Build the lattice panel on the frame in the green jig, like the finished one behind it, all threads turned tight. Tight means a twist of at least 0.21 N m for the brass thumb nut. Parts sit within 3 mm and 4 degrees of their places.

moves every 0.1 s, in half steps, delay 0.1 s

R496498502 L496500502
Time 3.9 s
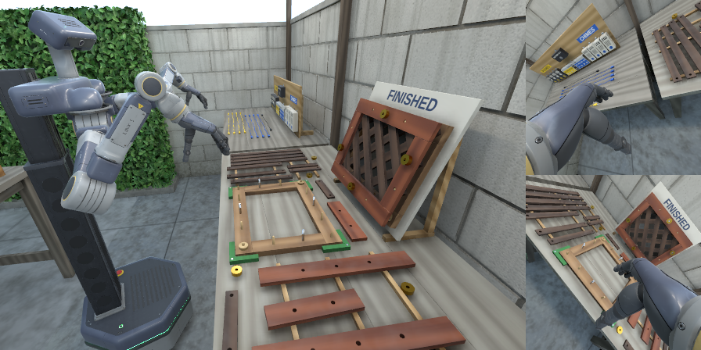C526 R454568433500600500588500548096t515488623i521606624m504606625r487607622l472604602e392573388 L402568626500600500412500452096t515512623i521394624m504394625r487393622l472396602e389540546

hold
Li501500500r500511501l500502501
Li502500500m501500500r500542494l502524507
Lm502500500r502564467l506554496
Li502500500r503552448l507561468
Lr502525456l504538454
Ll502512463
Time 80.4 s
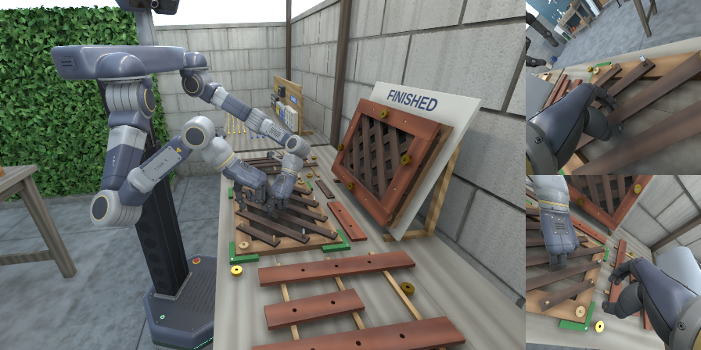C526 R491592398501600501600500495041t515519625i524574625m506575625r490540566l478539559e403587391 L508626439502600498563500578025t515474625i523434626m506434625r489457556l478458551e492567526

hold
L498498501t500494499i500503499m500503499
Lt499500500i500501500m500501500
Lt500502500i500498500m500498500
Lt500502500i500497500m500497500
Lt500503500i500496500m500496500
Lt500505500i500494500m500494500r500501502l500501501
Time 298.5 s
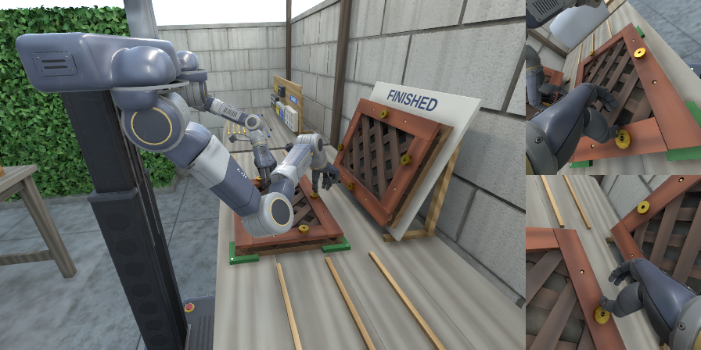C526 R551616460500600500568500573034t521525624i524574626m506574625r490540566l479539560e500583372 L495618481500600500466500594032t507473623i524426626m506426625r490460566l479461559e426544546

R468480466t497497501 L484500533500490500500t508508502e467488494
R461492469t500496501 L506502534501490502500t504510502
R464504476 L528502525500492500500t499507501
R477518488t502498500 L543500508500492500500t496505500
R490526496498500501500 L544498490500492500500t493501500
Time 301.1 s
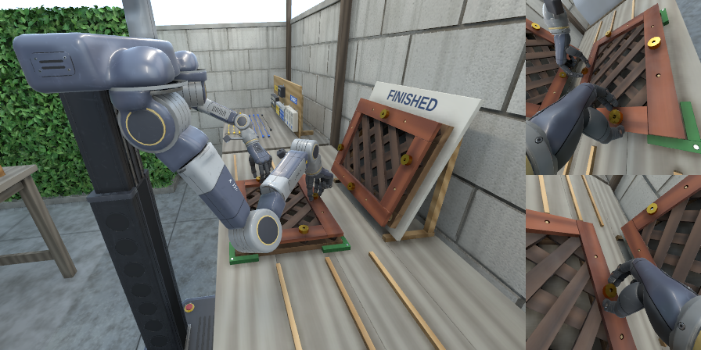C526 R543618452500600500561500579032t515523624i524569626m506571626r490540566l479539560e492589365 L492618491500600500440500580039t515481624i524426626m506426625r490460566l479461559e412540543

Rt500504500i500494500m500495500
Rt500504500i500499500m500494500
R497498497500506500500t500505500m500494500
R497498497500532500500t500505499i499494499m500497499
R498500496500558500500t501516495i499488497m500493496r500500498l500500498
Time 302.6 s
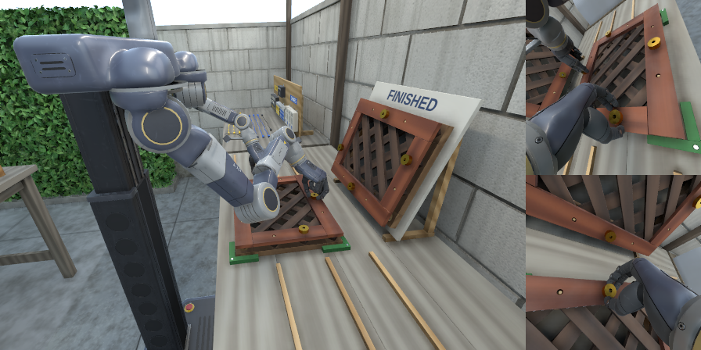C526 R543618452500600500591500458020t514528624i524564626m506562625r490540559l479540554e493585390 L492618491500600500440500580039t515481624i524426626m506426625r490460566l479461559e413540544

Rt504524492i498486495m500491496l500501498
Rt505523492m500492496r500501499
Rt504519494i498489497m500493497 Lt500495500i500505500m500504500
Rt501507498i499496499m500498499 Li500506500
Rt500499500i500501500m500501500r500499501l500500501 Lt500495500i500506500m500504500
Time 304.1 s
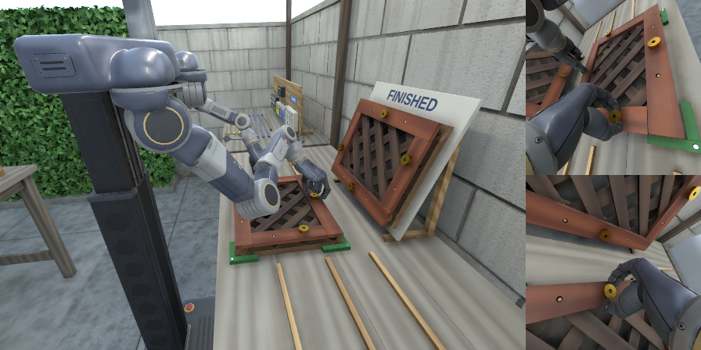C526 R543617452500600500589500455037t515520624i524573626m506572625r490540562l478540556e493585392 L492618491500600500440500580021t516472624i524437625m506435625r491460564l479461557e413540543

R499500498500400500500r500500502l500500502 Lt502471489l501499498
R497498499500394500500r500500502l500500502 Lr500500497l500500498
R497498499502392499500e490514426
R499498498502394499500 L500498500500504500500r499500497l500500498
R501498497502418499500l501499501 L500498500502530499500
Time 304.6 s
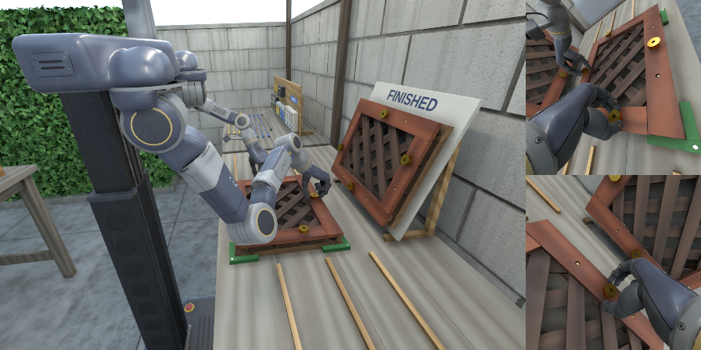C526 R543618452500600500590500543038t515520624i524573626m506572625r490540565l478540559e490590371 L492618491500600500440500580019t517471624i525438625m506435625r491460560l479461554e413540543

R501498497502448499500 L499498498502560499500
R499500498500472500500 L499498498500572500500t500471488r500499499l500499499
R499498498500488500500 L499498498500574500500
L499498498500574500500e579504512
L499498498500574500500t500472489m500514494r500499499l500499499
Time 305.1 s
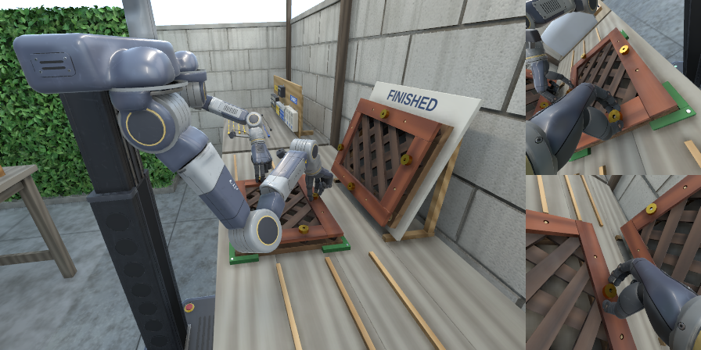C526 R543618452501600500562500579038t515520624i524573626m506572625r490540566l479539560e492589365 L492618492500600501486499599019t517471624i525438625m506435625r490460558l479460552e424543546

L499498498500576500500e589492506
L500498496500576500500
L498498496501574502500t497472489r500499499l500499500
L498498496500570500500e579494491
L499498498500544500500t493471489r499498499
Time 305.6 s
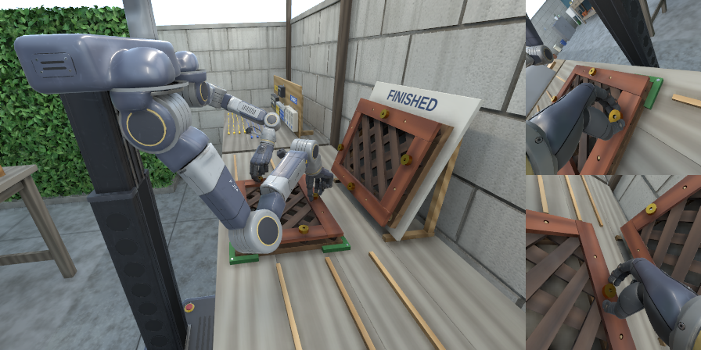C526 R543618452500600500562499579038t515520624i524573626m506572625r490540566l479539560e492589365 L492618492500600500552500585018t521471624i525439625m505436624r490459557l478459551e447542547

L498498496500516500500
hold
R497500499 Lt490472489
Rt500504500i500494499m500496500 Lt493479492i497511496m500509496
Rt500505500 Lt497493498i499504499m500503499
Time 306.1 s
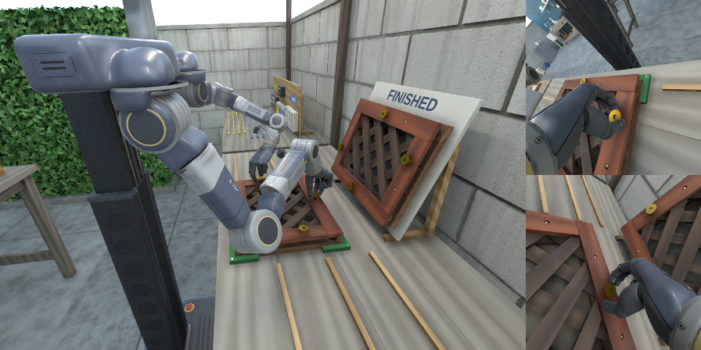C526 R543618452500600500562499579038t515520624i524573626m506572625r490540566l479539560e492589365 L492618492500600500568500574018t522470624i525439625m505436624r489457556l478458551e453541546

R497498499t500505500i500494500m500495500 L497498497500494500500t500501500i500499500m500499500
Rt500504500i500496500m500495500 L498498496500460500500t500502500i500498500m501498500
Rt500504500i500496500m500495500 L498498496500422500500t500502500i500497500m500496500e421510508
Rt500504500i500495500m500495500 L498498496500402500500t500503500i500496500m500496500
Rt500501500i500499500m500499500 L497498499500394500500t496507500i500491500m500493501r500502503l501502503e386504496
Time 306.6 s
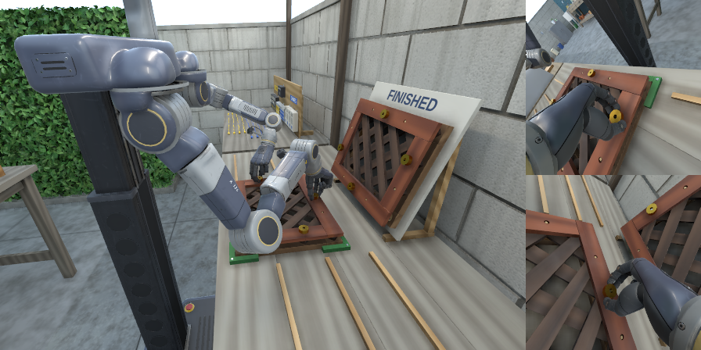C526 R543618452500600500562500579025t515526624i524566625m506566625r490540566l479539560e492589365 L492618491500600500542500591024t522474624i525435625m505434625r489457556l478458551e443542547

Rt502514496i499494498m500494497r500501499l500500499 L497500499502392499500t495506500i499493500l500501503
R498500496500504500500t503527490i498487495m499488494r500500497l500500497 L497500499502396499500t495503500m501497500r500502507l500501504e398486485
R498500496500530500500t504536485i497482493m499484492 L498496496499420498500t496501500m501499500r500501504l500501502
R498498496500558500500t504534486r500500497l501500497 L499496498499448498500l501502504
R500498496500570500500i497482494m499482493r500500497l501501497 L499500498499472498500r500500502
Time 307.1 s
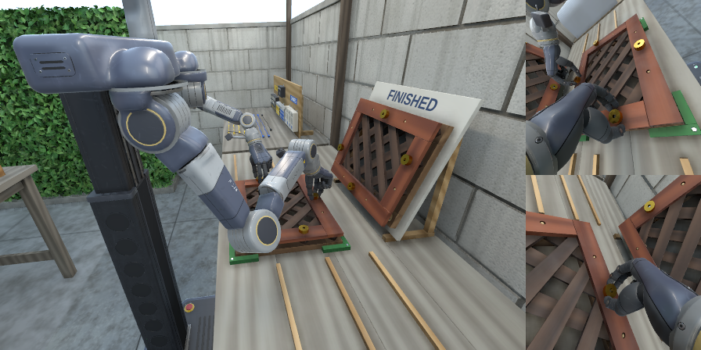C526 R543618452500600500569500572021t515529624i524564625m506565625r491540563l479539557e491590366 L492618492500600501451499587037t517479624i524428625m506428625r490459562l478460555e416540544

R499498494500574500500m499482492e501498534 L499500498500488500500l501501503
R499498494500574500500t504534485r500500497l500500498 Lr500500502
R499498494500574500500i497481493r499500497l500500498 Lr500500502l501500502
R498498496500574500500
R497498497500572500500t503526490i497484494m501489495r500501498l500501498
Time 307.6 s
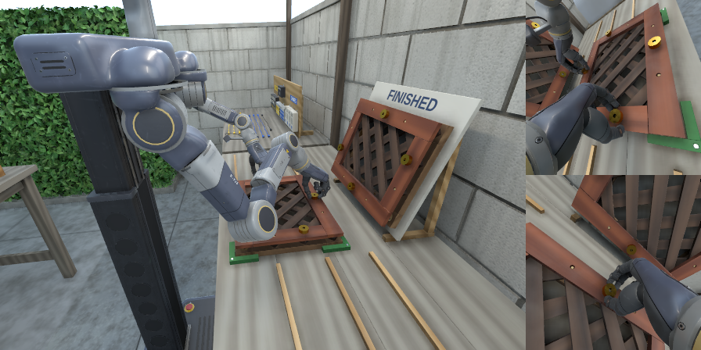C526 R543618452500600500599500512019t515530624i525565625m505562624r491540559l479540554e491590377 L492618492500600500440500580037t515480624i524428625m506427625r490460565l479461559e413540543

R497498499500572500500t503523492i496486495m501491496r500501498 Lr500500501
R497498499500568500500
R497498497500542500500t504524492r500501499l500501499
Rt505526491i497485495m500489496r500502499
Rt506529489i497483495m499487495
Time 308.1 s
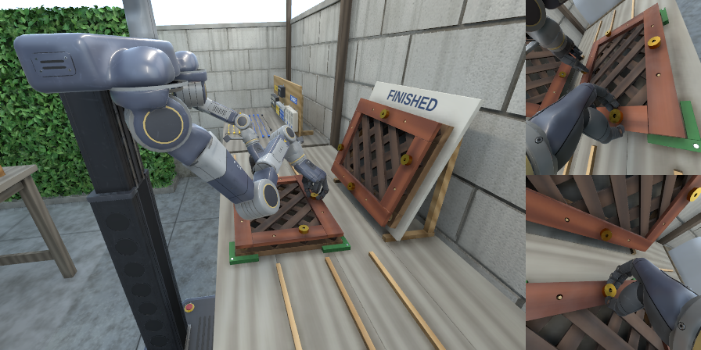C526 R542618452501600500589500454020t513529624i524564625m506563625r490541557l479541552e493584392 L492618492500600500440500580037t515480624i524428625m506427625r490460566l479461560e413540543

Rt507532486i497482493m499486493
Rt505526490i498485495m499489495 Lt500496500i500505500m500504500
Rt501509498i499495499m501496499 Lt500495500m500505500
R498498496500494500500t499499500i500501500m501501500 Lt500495500i500505500m500505500
R500498500500458500500t499498500i499502500m501503500e502512464 Lt500496500i500506500m500505500
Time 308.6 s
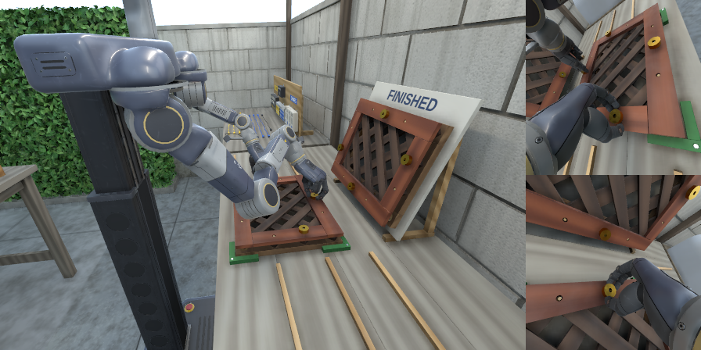C526 R542618452500600500589500454020t514529624i525564626m506563625r490542556l478541551e493584392 L492618492500600500440500580031t515477624i524431626m506430625r490460566l479461560e413540543

R501500502500420500500t499497500i499503500m500504500 Lt500496500i500505500m500505500
R500500500500400500500t500496500i500504500m500504500 Lt500496500i500506500m500500499
R497498499500394500500t501493500i500507500m500508500r500498504l500500503e485522417 L499498498t499499500i500501500m500499500
R497498499502392499500t501495500i500505499r500499504l500499503 Lt501487497i499507498m500507498r500500499l500499499
R497498499502394499500t501497500m500504500r500499507l501498506 L499498498499504498500t502475491i498513495m499514495r500500497l500500497
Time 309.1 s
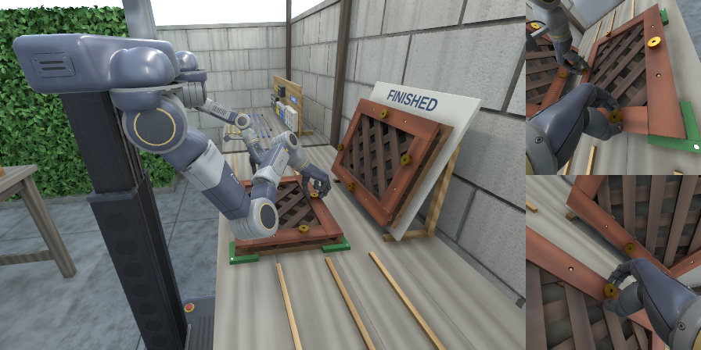C526 R543618452500600499597500523031t513523624i524570626m506569625r490542557l478541552e491590375 L492618491500600500440500580024t515473625i524436626m506433625r490460566l479461560e413540543

R499498498502418499500t501500500r500499505l500498504 L497500499500532500500t502475491l501500497
R499498498502448499500r500499504l500500503 L497500499500562500500t502474491i498514496m500513495r500500497l501500497e552506515
R499500498501472502500l500500502 L497498499500576500500t501476491r500500497l501499497
R499498498501488502500r500500502 L495498498500578500500t498472489i497516494m500513494
R498498496500496500500 L493498499500578500500t495470488i496519493m500515494r500500497l500500498
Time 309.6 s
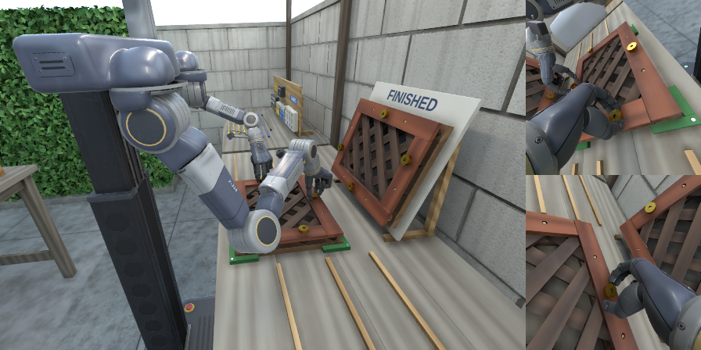C526 R543618452500600500563500578037t515521624i524573625m506573625r491540564l478540558e492589365 L492618492500600500475500597018t521470624i525437626m506436625r490460562l479461556e422541546

R497498497l500500501 L496498500502574499500t494468486i496519492m500516493r500499497l500500498e584498508
L497498499503546501500t491469486m501517492l500500498
Li498515494m499519491r500499497l500499498
Lt489476489i498512496m499520491l500499498
Li498507497m500521490r500499498
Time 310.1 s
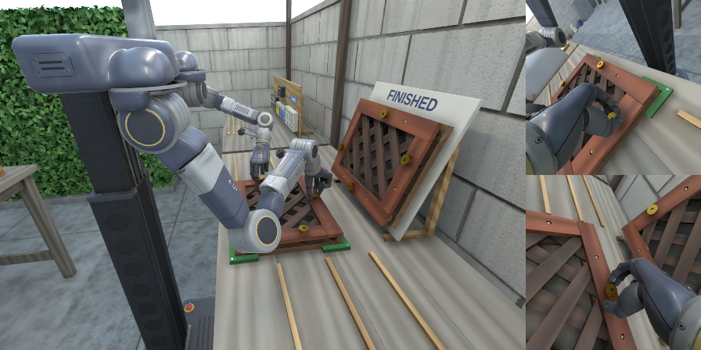C526 R542617452500600500561500579037t515521624i524573625m506573625r491540566l478539559e492589365 L490618492499600500524500597004t524461621i523447623m505437625r490459558l479460553e436542547

L510498498501498497500t496474487i498510496m502519492l500499499
hold
R503500497 L513498499t496473487i498511496m497520492r500499499
hold
Li497511495m496522490
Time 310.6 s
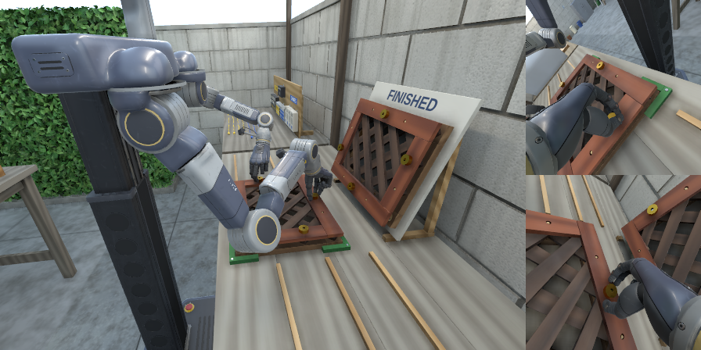C526 R543618452500600500561500579037t515521624i524573625m506573625r491540566l478539559e492589365 L490618492499600500525500597002t524460622i523449623m509437626r490458556l478459551e437542547

Lt496472486i497512495m496523490
hold
hold
R508500508t500499500i500501500m500502500 Lt497485494i498506497m504512495
R511500517 L513498499501490497500t499500500i499500500m499500500
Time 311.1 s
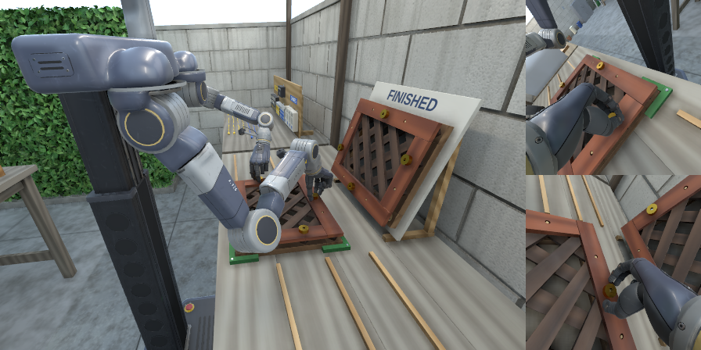C526 R543618452500600500561500579037t515521624i524573625m506573625r491540566l478539559e492589365 L490618491499600500526501597001t525460622i524450624m500439626r490457556l478459551e437542547

R504500529 L513500499501462497500t499501500i500498500m499498500
R496500541 L513500499503430497500t499502499i500497499m498498499e430500495
R503498542t502505500 L513500499502412495500t498503500i500496500m499498499e417494489
R519496533t502511500i500500501 L512500497500408496500t496508501i500487501m500495499r500501502l500501501e416490486
R533498510t500511499 L514498496498420496500t493515501i501478502m502490498r500503503l501503503e434486487
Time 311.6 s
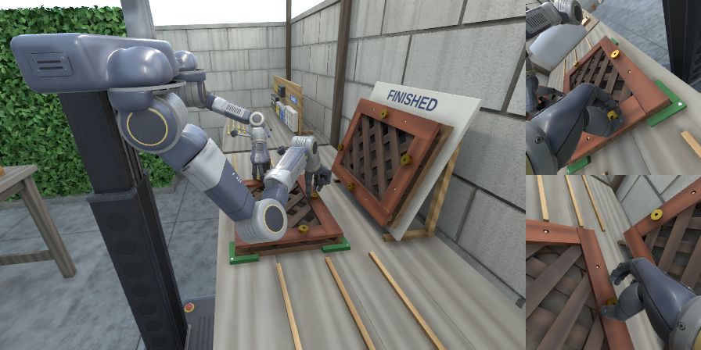C526 R544618461500600500561500579047t516512625i524574625m507575625r491540566l478539559e497586371 L490618492499600501484499599008t525464622i524449622m498432627r490457556l478459551e424541546

R538500488 L516496497500438496500t493513502i499474503m505490498r500502506l501502505e456488488
R533502466t496503500 L507498497502462499500t494509501i498480500m506495499r500501504e473492494
R515500454t494499500 L498496496500484500500i499495500m504503500r500500503l500500502e488496497
R494500455t495495501 L495496498499494498500i500503500m503505500r500500502l500500502
R476500464t496492501 L495498498i500506501r500500502
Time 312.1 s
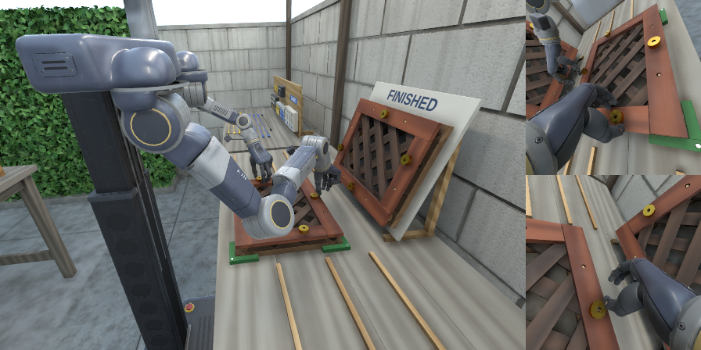C526 R552618458500600500562500579031t516528623i524574626m507575625r491540566l478539559e499584370 L493618491500600500441500580041t516479624i523421625m504424625r490460562l479461556e414539544

R466500486t499492501 Lt499500500i500504501r500500502
R466498508 Lr500500502l500500502
R472500527t503496500e504498509 Lr500500502
R483500537e515490520 Lr500500502
R498498542t507504500e520484526 Ll501500501
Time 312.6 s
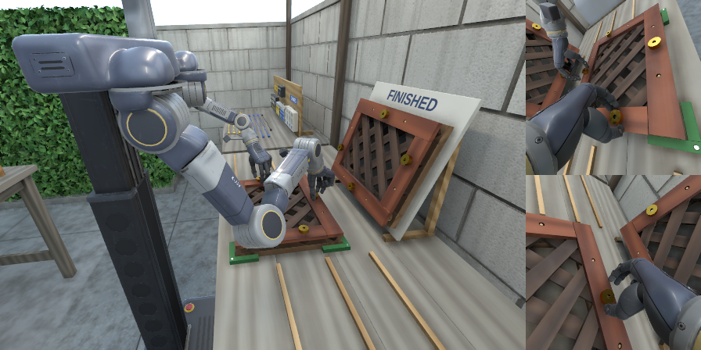C526 R545618456500600500561500579046t508513624i524574626m507575625r491540566l478539559e495587368 L492618491500600500440500580037t515479624i523427626m506427625r490460565l478461559e413539544

R515496535t508511500e522482526
R529496518t507517500e521482515
R537496500t505524500
R537496474t497523499
R530496457t494523498
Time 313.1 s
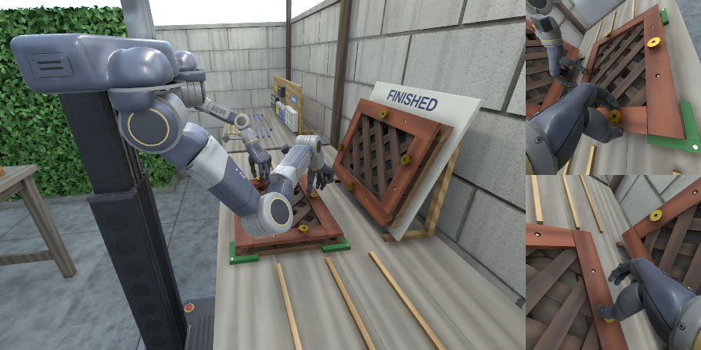C526 R547618462499600500561501579052t526508625i524574626m507575625r491540566l478539559e499584372 L492618492501600500440500580037t515479624i523427626m506427625r490460566l479461559e413539544

R511500450t489513498
R495502452t486503500
R476504473t486491503
R464506498t484483504
R466508521t486476505
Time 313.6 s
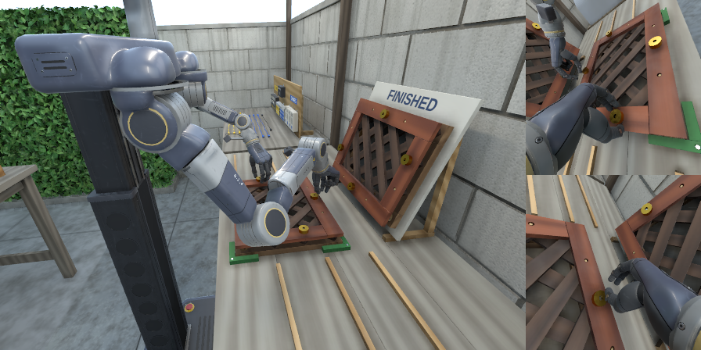C526 R548617454500600501562499579016t520544618i524574626m507575625r491540566l478539559e496586367 L493618491500600500440500580037t515479624i523427626m506427625r490460566l479461559e413539544

R475508532t491470506
R491508534t497468506
R505510528t505468505
R517512510t511471504
R524512490t516476503
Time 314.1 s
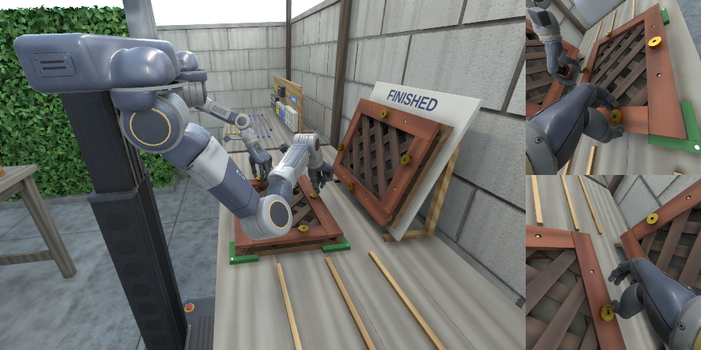C526 R547616462501600500561499579035t498525621i524574626m507575625r491540566l478539559e499584372 L492618491500600500440500580037t515479624i523427626m506427625r490460566l479461559e413539544

R522502475t515481502
R513490469t515483501
R493482462t511485501
R471482458
R461488464t498508500e477518471
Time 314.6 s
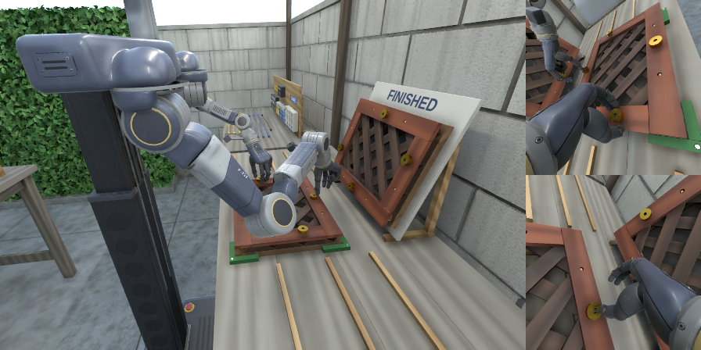C526 R551614458500600500561500579054t519506625i524574626m507575625r491540566l478539559e499584370 L492618492500600500440500580037t515479624i523427626m506427625r490460566l479461559e413539544

R460500473t494515500e475518476
R473516488t494515499e477516488
R488526497e485512495
R496522500e493506499
R498512501
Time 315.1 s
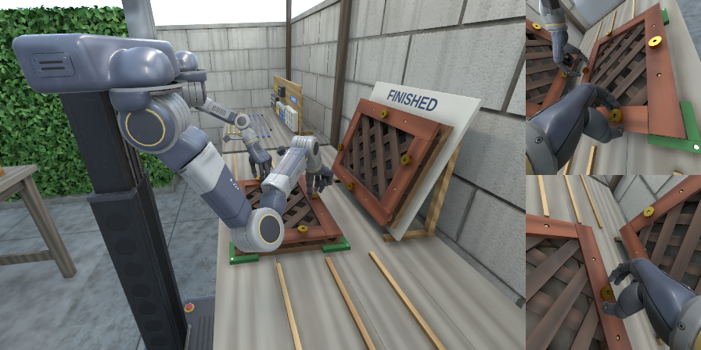C526 R543616452500600500561500579042t515518624i524574626m507575625r491540566l478539559e493588365 L492618492500600500440500580037t515479624i523427626m506427625r490460566l479461559e413539544

R499504498t500501500
hold
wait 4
R497498499
R496498500
R496498500
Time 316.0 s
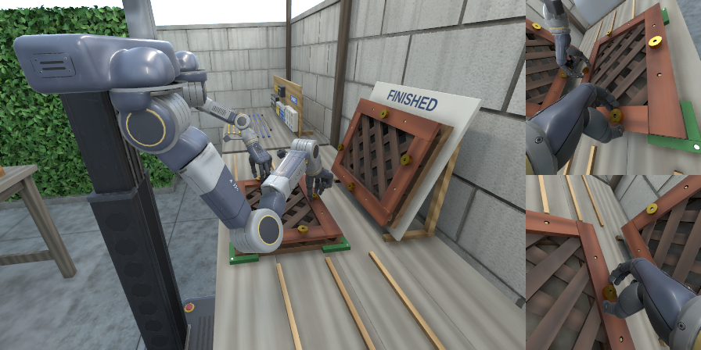C526 R543618452500600500561500579040t515519624i524574626m507575625r491540566l478539559e493589365 L492618491500600500440500580037t515479624i523427626m506427625r490460566l479461559e413539544

hold
hold
Lt500496500i500505500m501503501
Lt500495500i500506500m501504501
Lt500495500i500506500m500505500
Lt500496500i500506500m500506500
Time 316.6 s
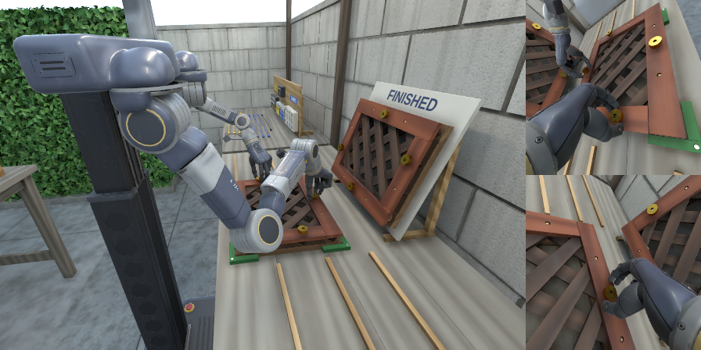C526 R543618453500600500561500579040t515519624i524574626m507575625r491540566l478539559e493589365 L492618491500600500440500580029t515475624i523432626m507430626r490460566l479461559e413539544

Lt500496500i500506500m500506500
Lt500496500i500502500m500505500
Lt500496499i500504499m500503499
L497500499501506502500t501485496i499509497m499507497r500500498l500499498
L497500499501534502500t502475491i498514495m499512494r500500497l500500497
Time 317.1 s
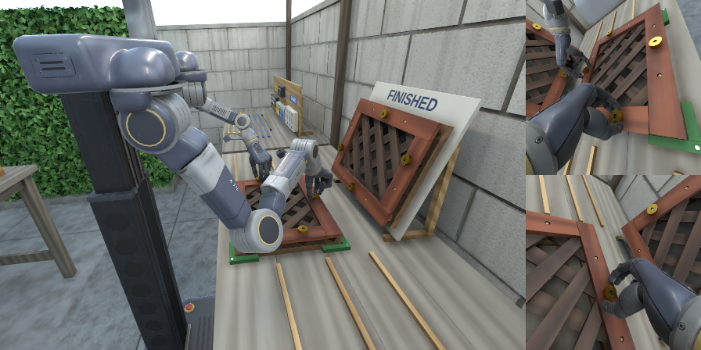C526 R543618453500600500561500579040t515519624i524574626m507575625r491540566l478539559e493589365 L492618491500600500440500580023t515473625i524435626m507434626r490460566l479461559e413539544

L497500499500562500500t503473490i498515495m499514494
L497498499500574500500t502473490i497516495m500514494r500500497l501500497e565512514
L497498497500578500500t498474490r500500497
L495498498500578500500t494474490i497518494l501499498e581502511
L493498499501574502500t490475490m501510495r499500497l500500498
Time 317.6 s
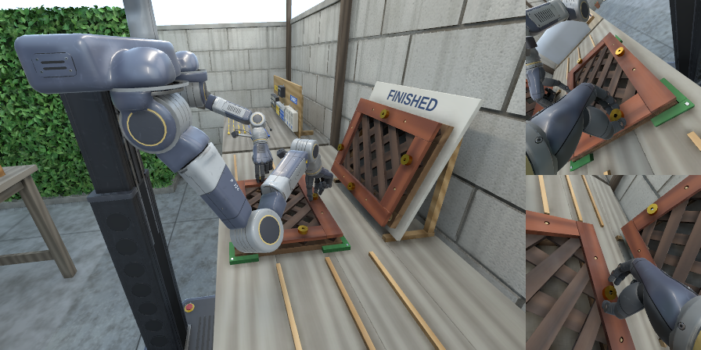C526 R543618453500600500561500579040t515519624i524574626m507575625r491540566l478539559e493589365 L493618491500600500496500600018t525469624i523435626m505438625r491460561l479461555e426542546

L493498499501546502500
L496498500500518500500t489475490r500499497l500500498
Lt487475490m500510496l500499498
L493498499502502499500
Lt485475490r499499499l500499499
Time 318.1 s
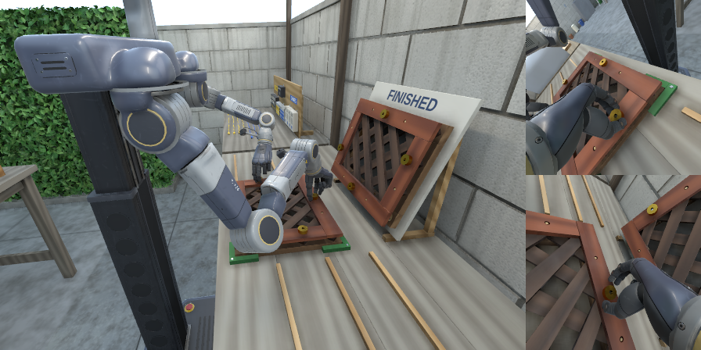C526 R543618453500600500561500579040t515519624i524574626m507575625r491540566l478539559e493589365 L492618491500600500524500597018t524470624i523435626m505438625r491459558l479460552e437542547

L497498499
Rt500504500i500494499m500496500 Lt495482494i499511496m501510496r500499499
Rt500505500 Lt497494498i500503499m501504499r501500500
R498498496i500494500m500496500 Lt501501500i500499500m501500500
Rt500504500i500496500m500496500 Lt500502500i499497500m500498500
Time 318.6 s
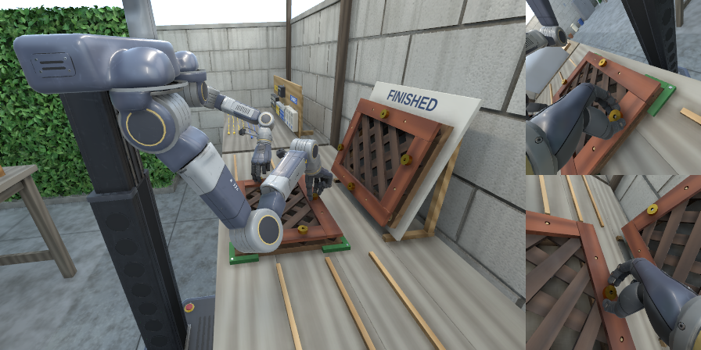C526 R543618453500600500561500579032t515523624i524569625m506571625r491540566l478539559e493589365 L492618491500600500524500597019t523470624i525437626m504436625r491458557l478459551e437542547

Rt500504500i500496500m500496500 L499498498t499503500i499496500m500497500
Rt500499500i500495500m500496500 Lt499504500i499496500m499496500
Ri500495500m500496500 Lt495508500i499491499m501492499r499501504l500501504
Ri500495500m500496500 Lt494507501i500493500m501494500l500501503
R497500499500506500500i499500500m500496500 L499500498t494504500i500496500m502497500r499499505l500501506
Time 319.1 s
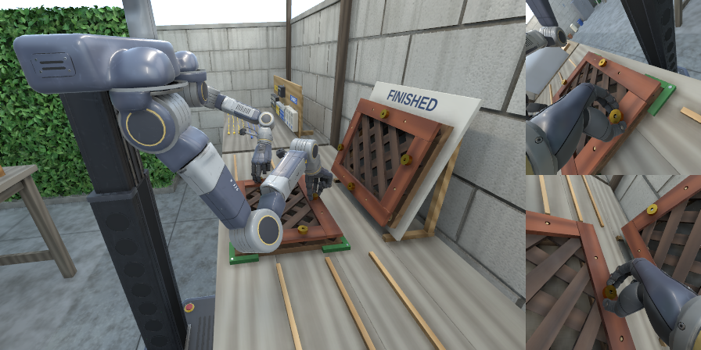C526 R543617452500600500561500579026t515523624i524563626m506565625r491540566l478539559e493589365 L492618491500600500524500597033t521477624i523429625m505429625r490459559l478460553e437542547

R497500497500532500500m500496500 Lt496501500r500500505
R498500494500558500500m500498500 Ll501501504
R498498496500570500500t501512498i499493498m500495498r499500499l501500499 Lr500501503l500500502
R498498496500572500500t502524493i499486496m499489495r500500497l501500498
R498500494500574500500t503531489i498483494m499485493r500500497l501500497 Ll500500501
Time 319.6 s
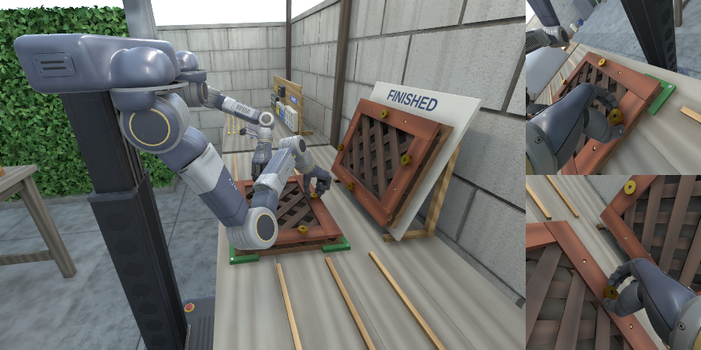C526 R543617453500600500589500546023t515526624i524562625m507565626r490540565l479539559e490591370 L492618492500600500524500597037t516479624i523427626m506427625r490460565l478461559e437542547

R498500494500574500500m499484492r500500497
R498498494500574500500t507527490r500500497l500500498e518480553
R498498494498574501500t510527490r500500497l500500498
R498498494498574501500i496484494r500500497l500500498 L498498496
R497498497500568500500t513527490r500500497l500501498
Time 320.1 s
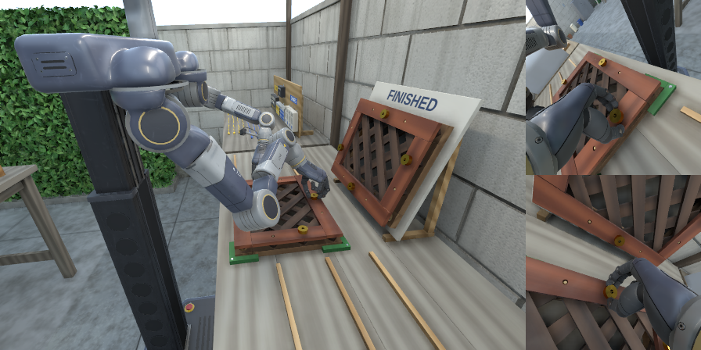C526 R543618452500600501598500478019t508529623i525561625m507564625r490540560l479540555e492587383 L492618492500600500524500597037t516479624i523427626m506427625r490460566l478461560e437542547

R495498498500544500500t515527490l500501498
hold
Rt518527490m498483493r500501498l500501498
hold
Rt514521494i496487496m498487495r500501499 L497498499500494500500
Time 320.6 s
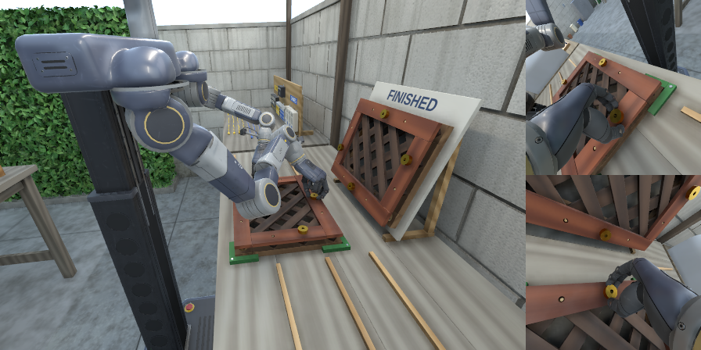C526 R543618452501600501589500454019t507529623i525561625m508565625r491540557l478541552e493584392 L492618491500600500524500597037t516479624i523427626m506427625r490460566l478461560e437542547

R497498497t504507499i498496499m499495499r500500501l500500501 L497498499500466500500e465498500
R497498497500494500500t499499500i500501500m500501500r500499501 L497498497500434500500
R497500497500460500500t499498500i500502500m501502500l500499501 L495498498500416500500e414494491
R497500499499420503500t499498499i500503499m501503499 L497498497502412499500
R499500498501400502500t499496499i500503499m501504499e489526418 L498498496502426499500
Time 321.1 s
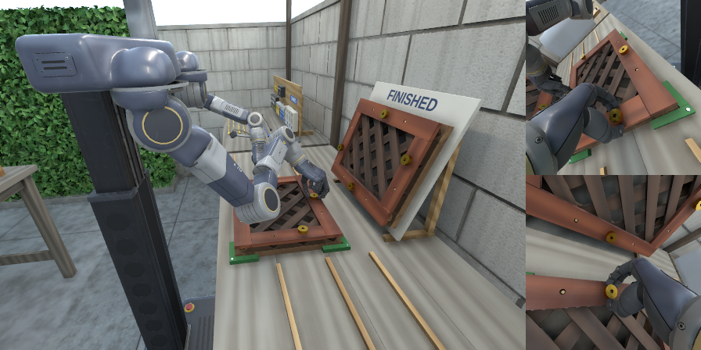C526 R542618452500600500596500474024t507526623i526564626m507567626r491540558l478541553e493586388 L492618492500600500473500596037t516479624i523427626m506427625r490460566l478461560e424541546

R499500498502392499500t503494500i500510499m500507499r500500503l500500502 L500498496499444498500
R499500498502390499500t506495501i499510500m499505500 L499500498499466498500
R499498498502396499500t506497501i498507500m499502500r499500506l501499505 L500500500500486500500
R500496500502420499500t505499501i499501500e512492458
R500496500502446499500m499499500r500501503l501499504 L497498499500500500500
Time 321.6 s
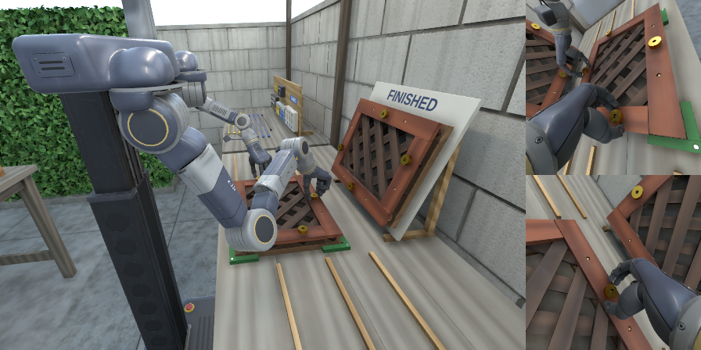C526 R542618452500600500576500565039t512520623i524575625m507573625r490539563l478540556e490591369 L492618491500600500440500580037t516479624i523427626m506427625r490460566l478461560e413539544

R499498498502470499500r500500502l500500502
R497498497502488499500r500500502
Rl500500501
hold
hold
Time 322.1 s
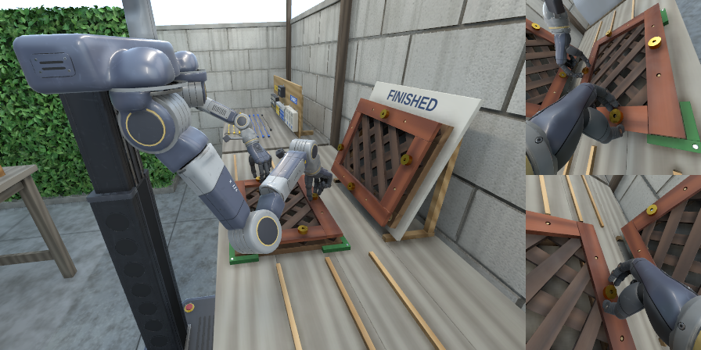C526 R542617452500600501561499579038t514520624i524574625m506573625r490540566l479539560e492589365 L492618491500600500440500580037t516479624i523427626m506427625r490460566l478461560e413539544

Rt501503500i499497500m500497500
R498500496t501504500i499496500m500496500
Rm500496500
R497498497t500503500i500496500m500496500
Rt500503500m500496500
Rt500503500i500497500m500496500 L499500498
Rt500503500i500497500m500501500
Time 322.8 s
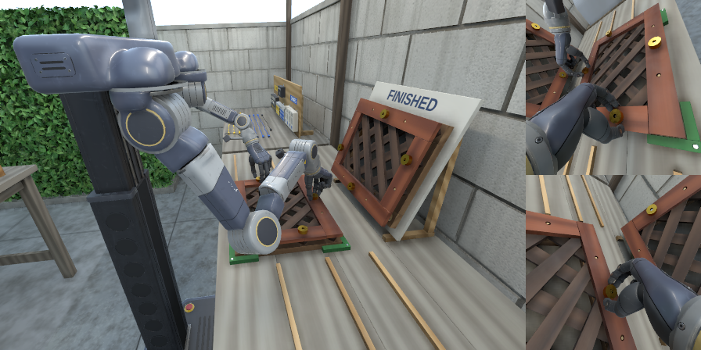C526 R542618452500600501562499579027t515525624i524568625m506567625r490540566l479539560e492589365 L492618491500600500440500580037t516479624i523427626m506427625r490460566l478461560e413539544

R499500498498504501500t500503500i500497500m500501500
R498500496498532501500t500499500i500496500
R498498496500562500500t500506499i500498500m500496499
R498498496502576499500t502520494i499492497m500490496r500501498l500500498
R498498496500578500500t503532488i498486495m499484494r500500497l501500497
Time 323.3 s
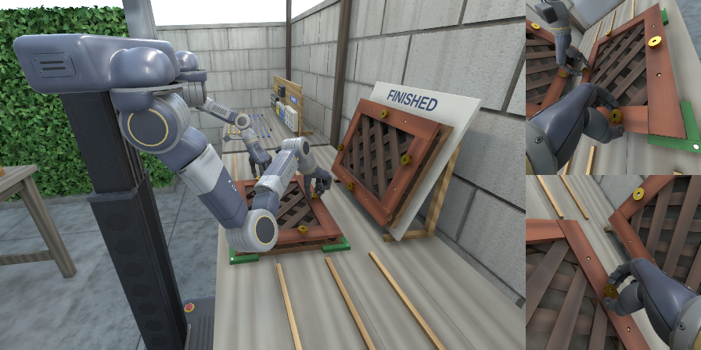C526 R542618452500600500583500556024t515527624i524566625m506566625r490540566l479539560e490591368 L492618491500600500440500580037t516479624i523427626m506427625r490460566l478461560e413539544

R498498496500578500500t505534486i497484494m499484493
R500498496499572498500i497483494m499481492r500500497l501501497e515486546
R501498491499546498500t509532487i497485495r500500497
R500498489500518500500t513531487m499479491l500500498
Rr500500497l500500498
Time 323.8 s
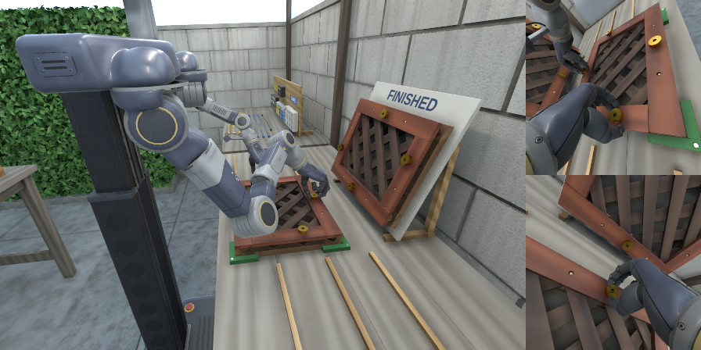C526 R542618453501600500600499503018t508531623i525562624m506567625r490540561l479540555e491589379 L492618492500600500440500580037t516479624i523427626m506427625r490460566l478461560e413539544

Rt515531486l500500498
Rt511524491i497489496m499484494 Lt499496500i500505500m500504500
Rt504508498i499496499m500495498r500500501l500500501 Lt499495500m500505500
Rt499499500i500501500m500501500 Li500506500m500505500
R501498493t499498500i499502500m501502500 Lt500496500i500506500m500505500
